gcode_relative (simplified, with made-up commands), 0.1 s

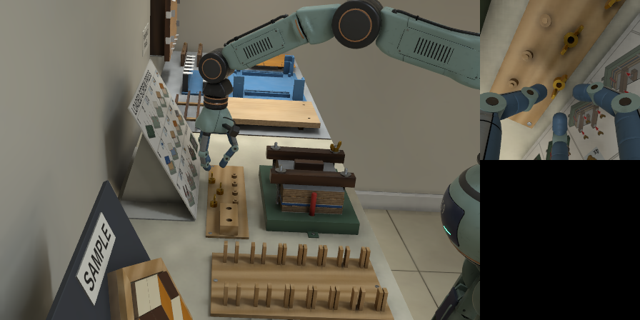R 659 -156 56, 0 0 -100, 98 18 0, 34, tips 0 -25 147, 22 12 146, -21 12 147. Base. Camera 471 1237 671, 8 -92 -40, -99 -11 7

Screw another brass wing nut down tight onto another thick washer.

G91 G1 X0.1 Y-0.4 Z-6.0
